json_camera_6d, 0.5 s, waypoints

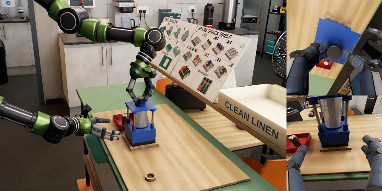R -128 128 1194, 89 15 42, 35 34 -87, 119, tips 0 -69 146, 12 67 147, -12 68 147. L -12 8 1195, -1 93 36, -82 19 -54, 26, tips 0 23 145, 12 -19 146, -12 -21 146. Base. Camera 644, 1 -94 -35
{"right": {"position": [-0.128, 0.128, 1.194], "rotation": [0.277, -0.929, -0.247, 0.354, 0.337, -0.872], "gripper": 0.119, "thumb": [0.000, -0.069, 0.146], "index": [0.012, 0.067, 0.147], "middle": [-0.012, 0.068, 0.147]}, "left": {"position": [-0.012, 0.008, 1.195], "rotation": [0.571, 0.298, -0.765, -0.821, 0.195, -0.536], "gripper": 0.026, "thumb": [0.000, 0.023, 0.145], "index": [0.012, -0.019, 0.146], "middle": [-0.012, -0.021, 0.146]}, "base": [0.000, 0.000, 0.000]}

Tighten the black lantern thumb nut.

{"right": {"position": [-0.129, 0.129, 1.194], "rotation": [0.277, -0.929, -0.247, 0.354, 0.337, -0.872], "gripper": 0.119, "thumb": [0.000, -0.068, 0.146], "index": [0.012, 0.068, 0.147], "middle": [-0.012, 0.067, 0.147]}, "left": {"position": [-0.012, 0.009, 1.195], "rotation": [1.000, 0.019, -0.020, -0.026, 0.355, -0.935], "gripper": 0.034, "thumb": [0.000, 0.025, 0.145], "index": [0.012, -0.026, 0.146], "middle": [-0.012, -0.025, 0.146]}, "base": [0.000, 0.000, 0.000]}
